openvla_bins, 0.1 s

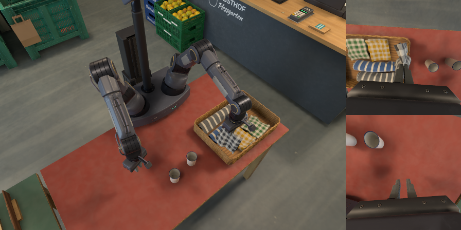R -166 250 1089, 1 60 80, -56 67 -49, 16. L 290 90 1145, 1 59 81, -81 48 -34, 2. Base. Camera 1216, -1 -59 -80

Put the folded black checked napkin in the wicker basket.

128 128 128 128 128 128 37 130 130 133 128 128 128 8 128 128 128
